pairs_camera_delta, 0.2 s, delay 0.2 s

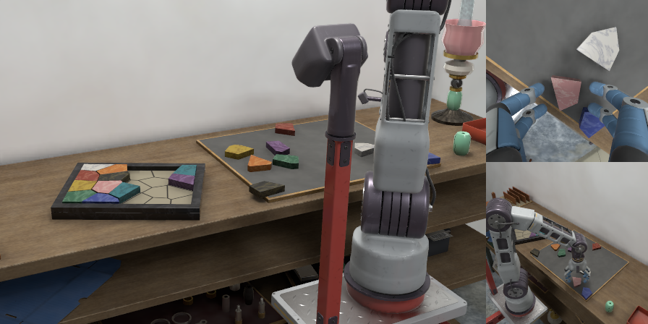R 361 -31 1591, -1 92 39, 34 -36 87, 67, tips 19 -41 144, 18 42 143, -18 42 143, -18 -41 143. Camera 620, 1 -93 -38

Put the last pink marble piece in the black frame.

position x=-1 y=+21 z=+10 grip=-11 thumb thumb_x=+0 thumb_y=+5 thumb_z=-7 index index_x=+0 index_y=-6 index_z=-8 middle middle_x=+0 middle_y=-6 middle_z=-8 ring ring_x=+0 ring_y=+5 ring_z=-8
